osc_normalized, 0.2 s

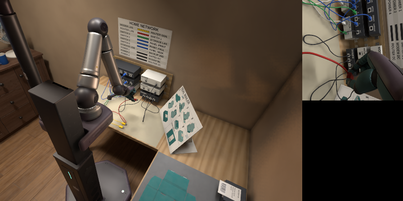R 427 -61 190, 33 -44 -84, 81 58 1, 3, tips 16 34 124, 17 58 125, 6 45 63, -10 43 56, -22 42 51. Base. Camera -408 -537 997, 71 29 -64, 44 -89 9

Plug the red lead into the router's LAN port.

[0.132, 0.060, -0.015, -0.015, -0.004, 0.221, 1.00, 0.000, 0.000, 0.000, 0.000, 0.000, 0.000, 0.000, 0.000, 0.000, 0.000, 0.000, 0.000, 0.000, 0.000, 0.000, 0.000, 0.000, 0.000]
